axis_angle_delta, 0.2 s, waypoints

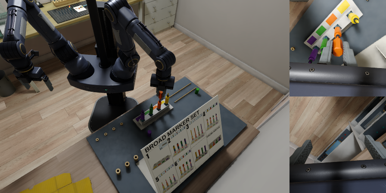R 390 -200 1077, 0 0 -100, 0 100 0, 110. L 335 409 1034, 0 1 -100, 10 100 0, 20. Base. Camera 905 366 1726, -62 -4 -78, -9 100 2

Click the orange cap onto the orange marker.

right position: 0.0 0.0 0.0
left position: 0.0 0.0 -0.4; gripper: 0.0
base: 0.0 0.0 0.0
